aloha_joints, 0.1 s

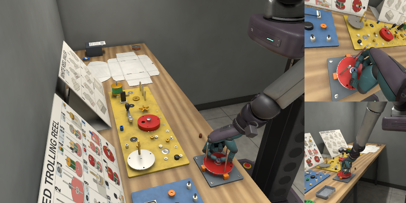R joints -87 87 -30 107 35 -7 85, 350 247 32, 4 18 -98, 84 -53 -7, 4, tips 18 33 107, 19 59 108, 6 45 62, -11 43 56, -22 42 51. Torso joints 883. Base. Camera 629 773 614, -11 -84 -53, -99 15 -3
[-1.519, 1.516, -0.516, 1.865, 0.608, -0.124, 1.481, 0.04, 0.018, 0.033, 0.107, 0.019, 0.059, 0.108, 0.006, 0.045, 0.062, -0.011, 0.043, 0.056, -0.022, 0.042, 0.051, 0.883, 0.000, 0.000, 0.000]

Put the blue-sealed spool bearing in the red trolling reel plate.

[-1.516, 1.520, -0.515, 1.861, 0.608, -0.125, 1.481, 0.00, 0.018, 0.036, 0.105, 0.019, 0.054, 0.105, 0.006, 0.044, 0.063, -0.011, 0.044, 0.055, -0.022, 0.042, 0.051, 0.883, 0.000, 0.000, 0.000]
